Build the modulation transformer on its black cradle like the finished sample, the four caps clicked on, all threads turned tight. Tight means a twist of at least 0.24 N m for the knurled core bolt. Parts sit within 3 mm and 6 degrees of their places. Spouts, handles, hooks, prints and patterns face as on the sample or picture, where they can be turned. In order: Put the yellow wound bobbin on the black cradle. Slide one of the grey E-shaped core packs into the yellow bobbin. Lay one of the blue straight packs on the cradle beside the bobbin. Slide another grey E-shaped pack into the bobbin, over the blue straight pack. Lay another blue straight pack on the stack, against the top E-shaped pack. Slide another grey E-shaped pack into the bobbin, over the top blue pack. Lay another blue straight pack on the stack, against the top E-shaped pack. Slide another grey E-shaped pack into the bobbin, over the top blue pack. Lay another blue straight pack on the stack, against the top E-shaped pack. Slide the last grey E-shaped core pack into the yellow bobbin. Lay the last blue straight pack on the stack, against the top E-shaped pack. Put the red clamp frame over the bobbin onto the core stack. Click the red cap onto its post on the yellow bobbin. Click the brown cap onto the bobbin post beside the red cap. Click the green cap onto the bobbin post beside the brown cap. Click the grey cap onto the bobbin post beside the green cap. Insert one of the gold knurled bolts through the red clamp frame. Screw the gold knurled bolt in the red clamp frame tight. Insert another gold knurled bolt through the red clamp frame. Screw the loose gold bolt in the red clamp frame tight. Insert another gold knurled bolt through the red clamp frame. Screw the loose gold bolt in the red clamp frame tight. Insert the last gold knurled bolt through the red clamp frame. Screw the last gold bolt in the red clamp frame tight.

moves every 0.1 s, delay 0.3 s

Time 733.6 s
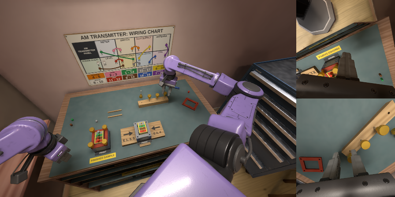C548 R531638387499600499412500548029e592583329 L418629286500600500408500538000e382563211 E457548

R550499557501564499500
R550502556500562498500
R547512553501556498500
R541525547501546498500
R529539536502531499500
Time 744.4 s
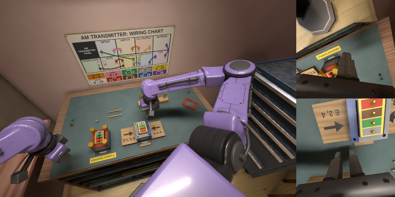C548 R502648351500600500404500474020e584569337 L419630286500600500408500538000e382563211 E457548

R569511531500482498513e516545453
R570511531500482498500e511534459
R571510531501482498513e506527466
R570510531501482499500e503522473
R569510531501482499513e500519479
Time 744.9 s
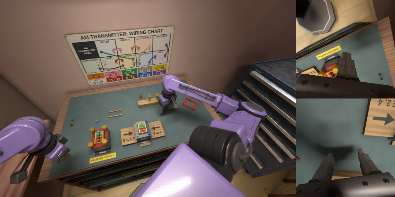C548 R529651364499600500414498450059e598601315 L419629286500600500408500538000e382563211 E457548

R568510531500482499500e498516486
R567509530500483499509e496513493
R559508526500485499500e495510497
R548506522501488499500e496507500
R534504515501491499500e497504501
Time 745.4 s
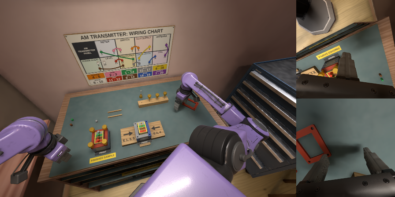C548 R556655376499600500429499430085e599610304 L418629286500600500408500538000e382563211 E457548

R521502509e498502501
R511500505
hold
R502500501
hold
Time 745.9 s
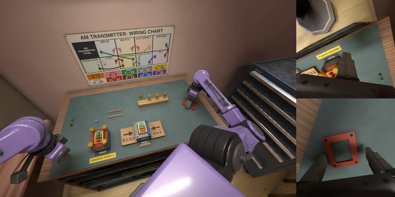C548 R574658384499600500441499419094e598613304 L418629286500600500408500538000e382563211 E457548

hold
R500504500
R500509501500499500500
R500514501
R500515501
R500513501e496507499
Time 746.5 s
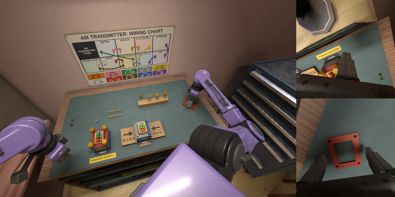C548 R575658384500600500441500419094e598613304 L418629286500600500408500538000e382563211 E457548

R500509501
hold
R500502500
hold
R500500500500500500460
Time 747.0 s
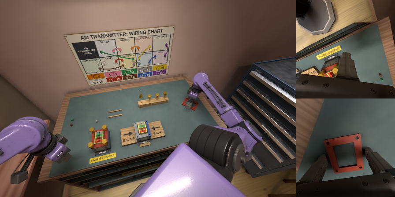C548 R575663385500600500442500419094e596615304 L418629286500600500408500538000e382563211 E457548

R500500500500500500460
R500500500500500500460
R500500500500500500490
R500500499500500500490
R500500499500500500490
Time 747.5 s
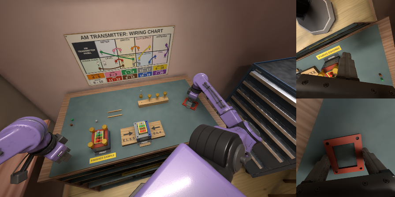C548 R575664385500600500442500419079e596615304 L418629286500600500408500538000e382563211 E457548

hold
R500500500
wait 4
R498492498
R493484495
R480476487500503500500e507492497
R466474478500507500500e509490495
R453475469500511500500e509490494
R446478463500513500500e510486496
R441482460499515500500e509484500
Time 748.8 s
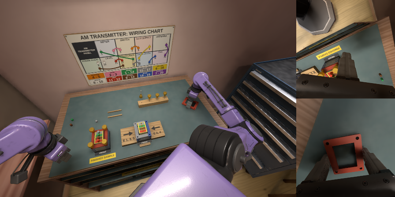C548 R574661384500600500442500419079e597614303 L418629286500600500408500538000e382563211 E457548

R440484459499515500500e508482505
R439485459499516501500e505480512
R439484459499516501500e504478517
R439484458499516501500e500476524
R439484458499516501500e496474530
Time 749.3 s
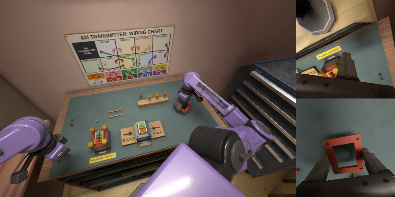C548 R553652370501600501428501430079e601609302 L418629286500600500408500538000e382563211 E457548

R439484458499516501500e491469537
R439484459500516501500e485463544
R439484459500515501500e477455550
R439484459500515501500
R439484459499516501500
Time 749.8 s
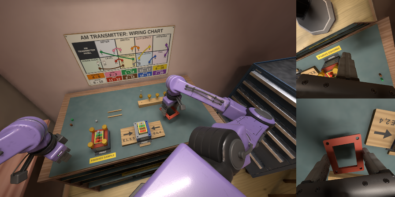C548 R532646356500600501416501446079e601599312 L418629286500600500408500538000e382563211 E457548

R441486459499516501500
R444494462499514500500
R451503466499511500500
R464511475
R478515485
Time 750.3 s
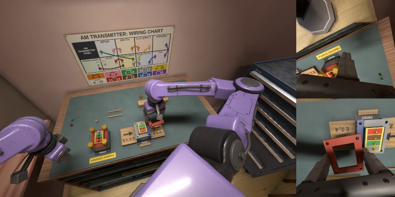C548 R505639338501600501406501467079e588576333 L418629286500600500408500538000e382563211 E457548

R490513493500501502500
R497509498
R499504500
hold
hold
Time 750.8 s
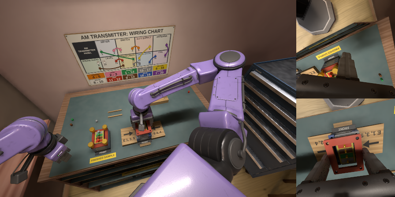C548 R492643329501600500403501476079e570560343 L419629286500600500408500538000e382563211 E457548

hold
hold
hold
R500502500
R500504500
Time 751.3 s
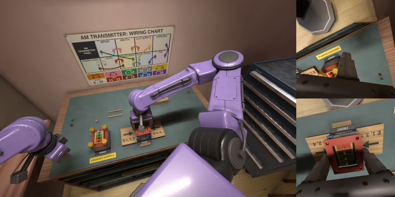C548 R491644329500600500403500476079e569560343 L419629286500600500408500538000e382563211 E457548

R500507500
R500508500
R500510500
R500511499
R500510499
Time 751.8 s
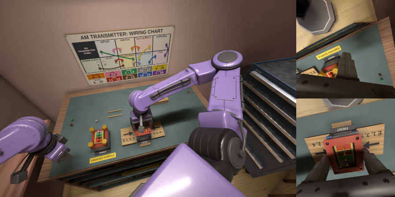C548 R491645329500600500403500476079e569560343 L419629286500600500408500538000e382563211 E457548

R500509499
hold
hold
hold
R500501500500500500511
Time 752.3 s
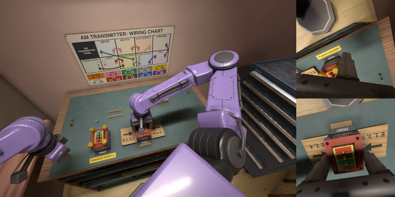C548 R491649329500600500403500476079e567561344 L419629286500600500408500538000e382563211 E457548

hold
hold
hold
hold
hold
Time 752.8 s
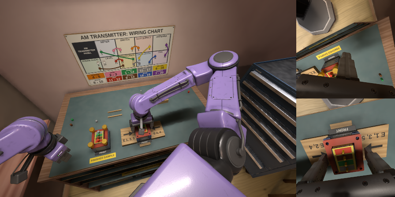C548 R491650329500600500403500476090e567561344 L419629286500600500408500538000e382563211 E457548

R500491500
R500482501e509501497
R503466503
R508457507
R521463520500499500500
R534478533500498500490
R544495544500497500500
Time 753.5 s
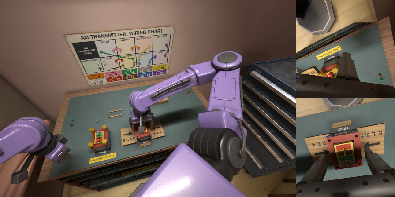C548 R492643329500600500403500476090e569561343 L419630286500600500408500538000e382563211 E457548

R549506548500496500494
R550512550500495499500
R551515549500495499495
R551515549500496498500
R552516549500496499494
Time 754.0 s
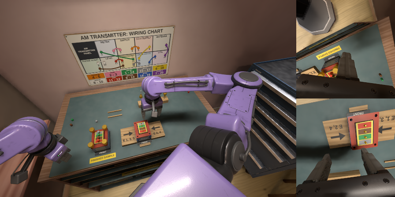C548 R505637343498600500404499473074e587575333 L418630286500600500408500538000e382563211 E457548

R552515550501496499500
R552515551501496499495
R552515550501495499500e504519486
R552515550501495499495e501515491
R551515550500495499500e498513496
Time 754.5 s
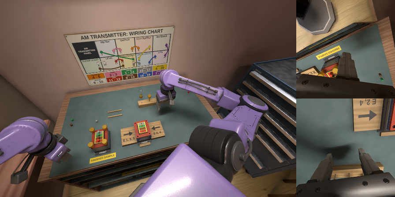C548 R523642361499600500405499467063e597593320 L418630286500600500408500538000e382563211 E457548

R552514550500496499494e496508501
R552515550500496499500e494504506
R552514550501496499495e493501509
R551515550501496499500
R550514550501495499490e492482519
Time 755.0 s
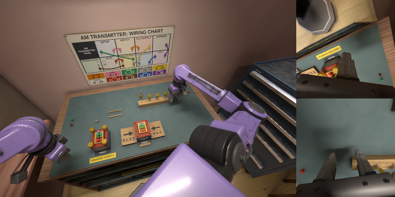C548 R545648382499600499408499461047e598599317 L418629286500600500408500538000e382563211 E457548

R550515550501495499500e491468525
R549514549501495499500e487451531
R545511544e481441534
R539508537502498499500e473437534
R530503528e473449528
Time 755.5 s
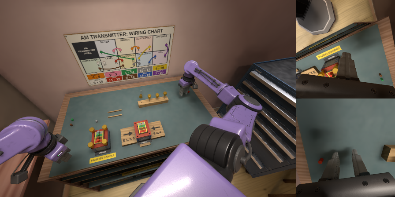C548 R565654402499600498411498455032e595595323 L418629286500600500408500538000e382563211 E457548

R521500521502499499500e476468521
R511499513502499499500e484484511
hold
hold
hold
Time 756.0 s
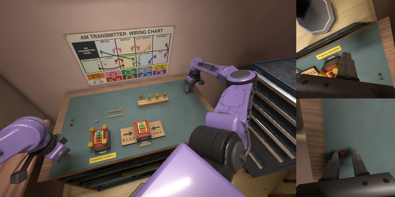C548 R577657414500600499412499452032e586574335 L419629286500600500408500538000e382563211 E457548

hold
R501504501
R501509501
R501514502
R500515501
R500513501
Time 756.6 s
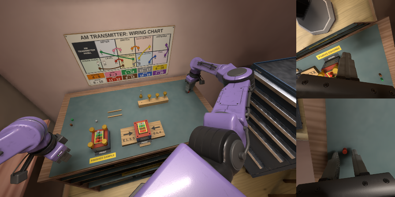C548 R578657415500600500412500452032e584572336 L418629286500600500408500538000e382563211 E457548

R500509500
R500505500
hold
hold
R500500500500500500468
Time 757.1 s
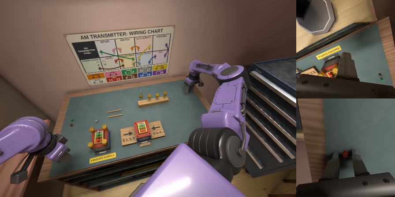C548 R578662415500600500412500452032e580572339 L419629286500600500408500538000e382563211 E457548

hold
hold
hold
hold
hold
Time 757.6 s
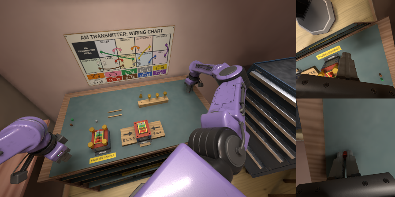C548 R578663415500600500412500452011e580572339 L418629286500600500408500538000e382563211 E457548

R498492498 L499493498
R495485494 L497487495
R485480486e532517477 L491483486
R475480477499499500500e538541469 L485483476
R463481471500499500500e535556465 L478485465
R455481465 L471489456
R451482460501499499500 L466492450e496508438
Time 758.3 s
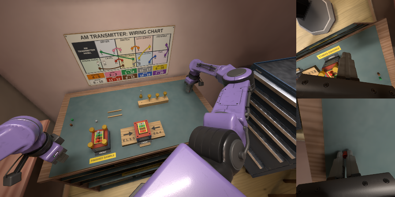C548 R576659413500600500412500452011e584573336 L417626284500600500408500538000e382561209 E457548

R449483455 L463495445
R447485452500498500500 L463496443
R446486451500498500500e507510488 L463497442
R445488451499497500500 L463496443
R445488452 L463497443
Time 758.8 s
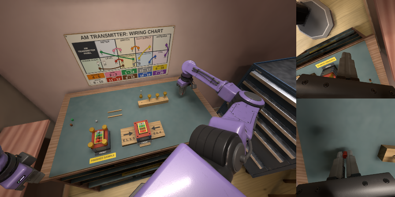C548 R558652398500600501413501450011e595591324 L405622266500600501408500538000e380562188 E457548

R445488452499498500500 L463497445
R444488451499498501500 L465497448
R444488451499498501500 L470498454
R444489450499498501500 L477498464
R445489451498498500500 L484499476
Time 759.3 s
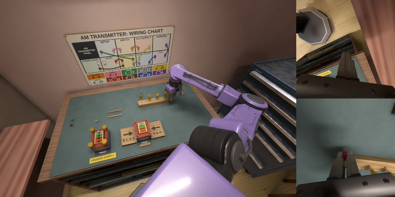C548 R536647380501600501415501448011e597592321 L391620244500600501408500538000e386569162 E457548

R444489451498498500500
R444489451499498500500 L496500495
R444488451499498501500e464451530
R445488450499497501500e456445529
R445488451e448440526
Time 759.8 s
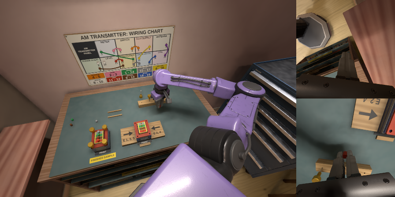C548 R514642362501600501416501446011e592582329 L383619232500600500408500538000e393575150 E457548

R445489450499498500500e441443523
R445489450499498500500e434449518
R444489450498498500500e432458514
R444489450498498501500
R444489450498498501500
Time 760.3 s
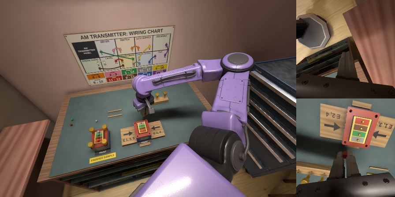C548 R492637343501600502418501443011e575560340 L383619232500600500408500538000e393575149 E457548

R444489449499498501500e429472497
R445490450499498500500e430478493
R447492452499498500500e434484490
R454496458e442490489
R466502468
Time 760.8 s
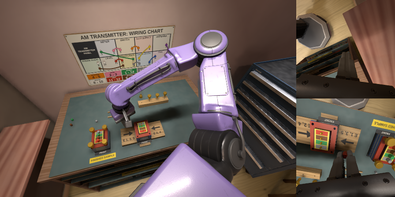C548 R472632326500600501419501441011e548545343 L383619232500600500408500538000e393575149 E457548

R478506479498499501500
hold
hold
R499501498
hold
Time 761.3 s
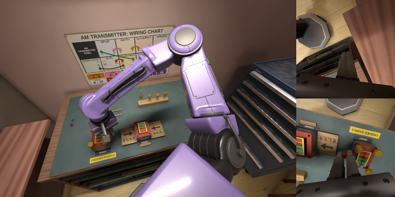C548 R455631311500600501420501440011e526540339 L383619232500600500408500538000e393575150 E457548

hold
hold
hold
B500500493
B500500479
R501500500 B500500460
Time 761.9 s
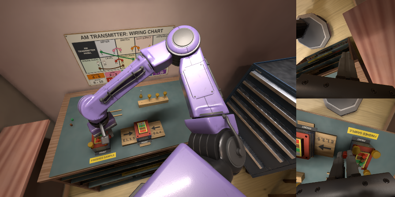C548 R454631310500600500420500440011e525541339 L383619232500600500408500538000e393575149 E457548

L500500502 B500500444
R502500502 B500500433
B500500426
R501500501 L501499501 B500500424
B500500427
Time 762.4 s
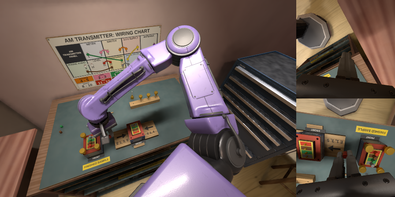C548 R455632310500600500420500440011e522541340 L383619232500600500408500538000e395575147 E457548

B500500435
B500500447
R500500499 L500500499 B500500462
B500500480
hold
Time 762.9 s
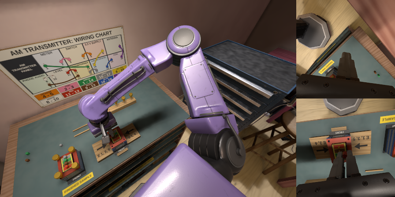C548 R455632310500600500420500439011e523541339 L383619232500600500408500538000e394574147 E457548

R499500498 L499501497
hold
R499500500 L500500499
hold
hold
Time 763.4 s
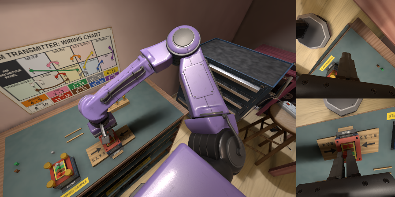C548 R455632310500600500420500439011e525541339 L383619232500600500408500538000e393575150 E457548

hold
hold
R499501499
R497504499
R496513499
R495522499
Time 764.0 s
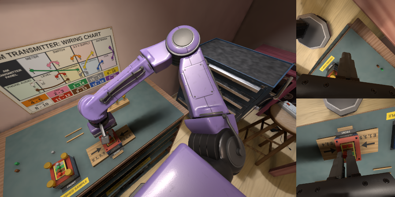C548 R454632310500600500420500440011e525541339 L383619232500600500408500538000e393575149 E457548

R496524499
R497520499
R499512500
R500507500
hold
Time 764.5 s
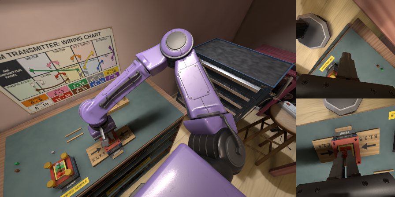C548 R453638310500600500420500440011e521543339 L383619232500600500408500538000e393575149 E457548

hold
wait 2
R501503500500499500500e500504502
R501505500e499505502
R501508500e497506502
R500509500e496505501
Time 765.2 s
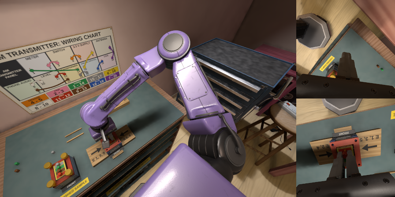C548 R453640310500600500420500440011e520544339 L383619232500600500408500538000e393575149 E457548

R500510500e496505501
R500512500e495506501
R500513500e495507501
R500515500e494508501
R501518500e493510501
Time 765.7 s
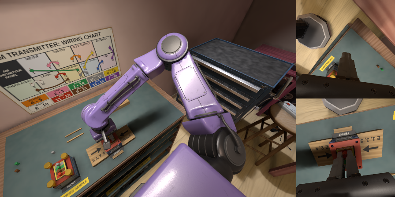C548 R453643310500600500421500439011e519546340 L383619232500600500408500538000e393575149 E457548

R501521500500500499500e493510502
hold
R501521500
hold
hold
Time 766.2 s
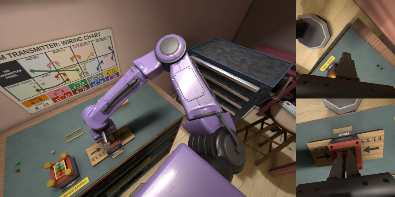C548 R452645311499600501421500439011e517547341 L382619232500600500408500538000e392575150 E457548

R501514500
R501507500
R501502500
R501498500
R501497500
hold
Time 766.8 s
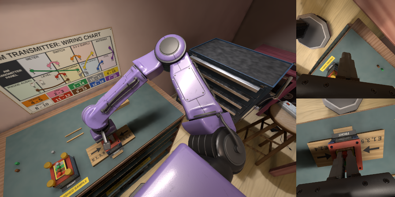C548 R452644310500600501421500439011e517547341 L383619232500600500408500538000e393575150 E457548

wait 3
R500499499
R500500499500500500510
R500501500500500500506
hold
hold
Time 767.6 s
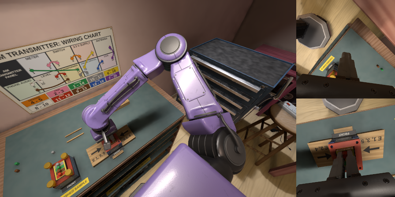C548 R453644310500600500421500439011e518546340 L383619232500600500408500538000e393575149 E457548

R500501500
hold
hold
E502500
E517500
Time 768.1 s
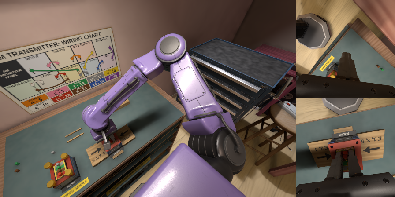C548 R453645310500600500421500439017e518546340 L383619232500600500408500538000e393575149 E457548

E547500
E583500
E615500
E633500
E635500
E619500
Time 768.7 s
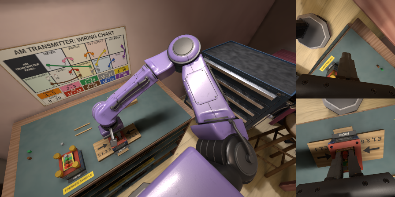C548 R464645315500600500413500450017e532546336 L384619248500600500414500550000e383575165 E465548

E587500
hold
hold
hold
hold
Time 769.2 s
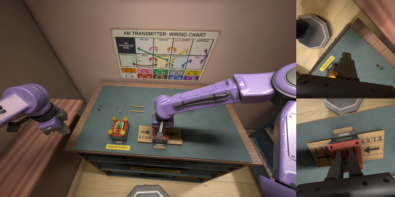C548 R520645320500600500401500511017e587546297 L415619313500600500460500591000e366575246 E501548

hold
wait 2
R500491500 L501494504
R503483499e507494493 L502491510
R517477496e520492483 L505498524500496500500
R534477492e535493473 L507511538500493500510
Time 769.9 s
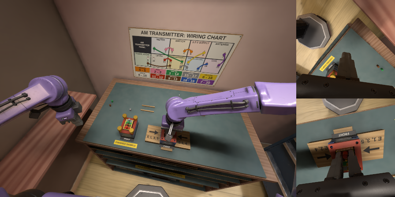C548 R527645319500600500402500518017e592546290 L422619319500600500467500594000e367575256 E505548

R552478488e547495461 L510525550500489500500
R562479486e554499452 L511534556500487500504
R567479485e556505445 L512538558501485500500
R568479484e554511440 L511541558501485500505
R568479484e550518437 L511541558501485500500
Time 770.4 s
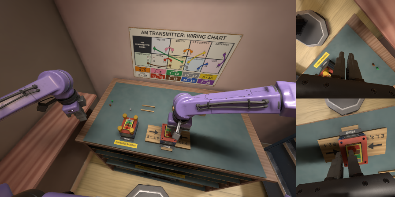C548 R535637317500600500402500518017e601543283 L424621329500600500461500592010e370571265 E505548

R568480483e545526435 L511542558501485500505
R568480484500500499500e540535434 L511541558501485500500
R567481484e534545436 L511541558502485500508
R564481484e527553440 L511540557502485500500
R559483485e519560450 L511539555502486500500
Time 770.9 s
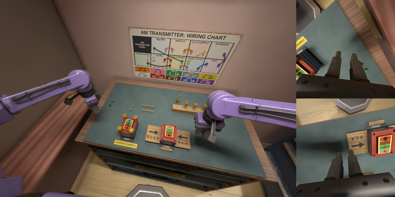C548 R561628311500600501402500519017e623548259 L428636352500600499444501583024e380569285 E505548

R548486488 L509534548502488500500
R536490491 L507527538501490500500
R522494495 L505518526
L502511516501496500500
hold
